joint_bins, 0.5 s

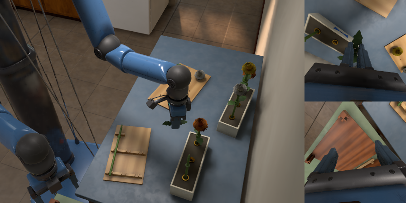R joints 0 0 112 0 -108 11, 441 -216 210, 7 0 -100, 20 98 1, 94. L joints 1 16 90 0 -105 47, 530 221 194, 0 0 -100, -74 68 0, 14. Torso joints 845. Base. Camera 905 -324 1048, -44 50 -75, 75 66 0

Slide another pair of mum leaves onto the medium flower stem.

128 128 128 128 128 128 255 102 183 71 126 128 242 32 128 128 128 128
